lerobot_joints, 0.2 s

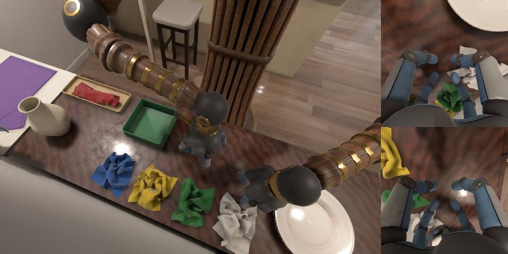R joints 27 67 -101 103 65 -86 -39, 577 8 111, -1 0 -100, -48 88 0, 52, tips 0 -36 178, 35 0 178, 0 36 178, -35 0 177. L joints 50 56 -92 95 63 -93 -68, 639 221 78, -11 -5 -99, 39 92 -9, 49, tips 0 34 178, 34 0 177, 0 -34 177, -35 0 177. Torso joints 452. Base. Camera 818 41 745, -44 -15 -88, -36 93 2
{"right_j1.pos": 26.8, "right_j2.pos": 67.0, "right_j3.pos": -100.9, "right_j4.pos": 103.1, "right_j5.pos": 65.3, "right_j6.pos": -85.6, "right_j7.pos": -38.9, "right_grip.pos": 27, "right_thumb_x.pos": 0.0, "right_thumb_y.pos": -35.9, "right_thumb_z.pos": 177.8, "right_index_x.pos": 35.3, "right_index_y.pos": 0.0, "right_index_z.pos": 177.6, "right_middle_x.pos": 0.2, "right_middle_y.pos": 35.5, "right_middle_z.pos": 177.5, "right_ring_x.pos": -34.6, "right_ring_y.pos": 0.1, "right_ring_z.pos": 177.3, "left_j1.pos": 50.4, "left_j2.pos": 56.3, "left_j3.pos": -92.4, "left_j4.pos": 94.8, "left_j5.pos": 62.5, "left_j6.pos": -93.2, "left_j7.pos": -67.8, "left_grip.pos": 25, "left_thumb_x.pos": 0.0, "left_thumb_y.pos": 34.3, "left_thumb_z.pos": 177.8, "left_index_x.pos": 34.4, "left_index_y.pos": 0.2, "left_index_z.pos": 177.2, "left_middle_x.pos": -0.1, "left_middle_y.pos": -34.1, "left_middle_z.pos": 177.4, "left_ring_x.pos": -34.7, "left_ring_y.pos": 0.2, "left_ring_z.pos": 177.2, "t1.pos": 451.9, "forward.pos": 0.0, "left.pos": 0.0, "turn_left.pos": 0.0}

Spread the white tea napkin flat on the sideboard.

{"right_j1.pos": 25.6, "right_j2.pos": 66.6, "right_j3.pos": -100.4, "right_j4.pos": 101.6, "right_j5.pos": 64.9, "right_j6.pos": -85.2, "right_j7.pos": -38.3, "right_grip.pos": 21, "right_thumb_x.pos": 0.0, "right_thumb_y.pos": -29.9, "right_thumb_z.pos": 175.8, "right_index_x.pos": 26.4, "right_index_y.pos": 0.0, "right_index_z.pos": 174.6, "right_middle_x.pos": 0.2, "right_middle_y.pos": 26.5, "right_middle_z.pos": 174.5, "right_ring_x.pos": -25.6, "right_ring_y.pos": 0.1, "right_ring_z.pos": 174.3, "left_j1.pos": 50.4, "left_j2.pos": 56.3, "left_j3.pos": -91.9, "left_j4.pos": 93.1, "left_j5.pos": 62.6, "left_j6.pos": -92.6, "left_j7.pos": -68.6, "left_grip.pos": 23, "left_thumb_x.pos": 0.0, "left_thumb_y.pos": 35.3, "left_thumb_z.pos": 178.8, "left_index_x.pos": 36.4, "left_index_y.pos": 0.2, "left_index_z.pos": 178.2, "left_middle_x.pos": -0.1, "left_middle_y.pos": -35.1, "left_middle_z.pos": 178.4, "left_ring_x.pos": -36.7, "left_ring_y.pos": 0.2, "left_ring_z.pos": 178.2, "t1.pos": 451.9, "forward.pos": 0.0, "left.pos": 0.1, "turn_left.pos": 0.0}
